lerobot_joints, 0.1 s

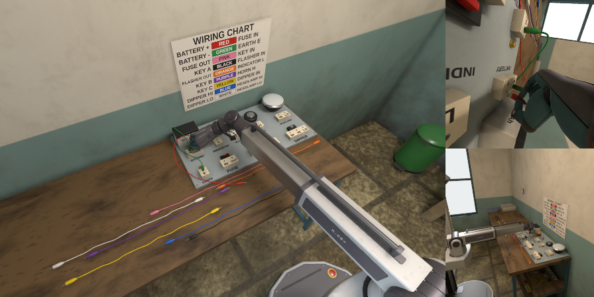R joints -11 89 287 60 -67 -148, 872 328 67, 70 45 -56, -57 82 -4, 0, tips 18 37 104, 19 57 103, 7 33 72, -8 29 65, -17 31 58. Torso joints 506. Base. Camera 158 450 841, 61 -23 -76, -39 -92 -3
{"j1.pos": -11.3, "j2.pos": 89.2, "j3.pos": 286.8, "j4.pos": 60.1, "j5.pos": -67.3, "j6.pos": -148.2, "grip.pos": 0, "thumb_x.pos": 18.3, "thumb_y.pos": 37.2, "thumb_z.pos": 104.3, "index_x.pos": 19.1, "index_y.pos": 56.8, "index_z.pos": 103.3, "middle_x.pos": 6.9, "middle_y.pos": 32.5, "middle_z.pos": 72.2, "ring_x.pos": -7.9, "ring_y.pos": 29.0, "ring_z.pos": 65.4, "little_x.pos": -16.9, "little_y.pos": 30.6, "little_z.pos": 57.9, "t1.pos": 506.1, "forward.pos": 0.0, "left.pos": 0.0, "turn_left.pos": 0.0}

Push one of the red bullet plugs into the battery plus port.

{"j1.pos": -11.2, "j2.pos": 88.8, "j3.pos": 285.3, "j4.pos": 60.9, "j5.pos": -67.1, "j6.pos": -149.0, "grip.pos": 0, "thumb_x.pos": 18.8, "thumb_y.pos": 40.4, "thumb_z.pos": 102.2, "index_x.pos": 19.2, "index_y.pos": 53.9, "index_z.pos": 101.8, "middle_x.pos": 6.9, "middle_y.pos": 33.5, "middle_z.pos": 76.2, "ring_x.pos": -8.6, "ring_y.pos": 29.5, "ring_z.pos": 67.1, "little_x.pos": -16.9, "little_y.pos": 30.6, "little_z.pos": 61.7, "t1.pos": 506.1, "forward.pos": 0.1, "left.pos": -0.2, "turn_left.pos": 0.0}
